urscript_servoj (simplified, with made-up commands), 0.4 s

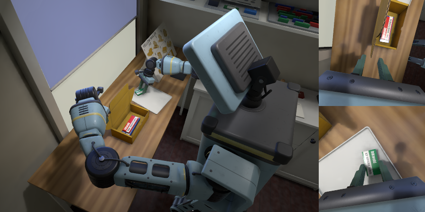R joints 71 29 -68 44 86 -69 -59, 611 -291 30, 14 32 -94, 92 -40 0, 38. L joints 97 30 -90 74 101 -79 -41, 553 149 210, 2 -26 -97, -99 -10 1, 34. Torso joints 519. Base. Camera 75 561 987, 28 -61 -74, -86 -50 8
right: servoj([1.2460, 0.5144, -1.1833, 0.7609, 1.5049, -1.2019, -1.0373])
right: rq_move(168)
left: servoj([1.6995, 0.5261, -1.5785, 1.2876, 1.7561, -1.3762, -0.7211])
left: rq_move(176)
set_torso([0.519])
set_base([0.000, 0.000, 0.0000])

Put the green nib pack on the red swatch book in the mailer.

right: servoj([1.3631, 0.6114, -1.2244, 0.9479, 1.5419, -1.3058, -0.9032])
right: rq_move(191)
left: servoj([1.6985, 0.5250, -1.5786, 1.2848, 1.7564, -1.3762, -0.7227])
set_base([0.000, 0.000, 0.0001])
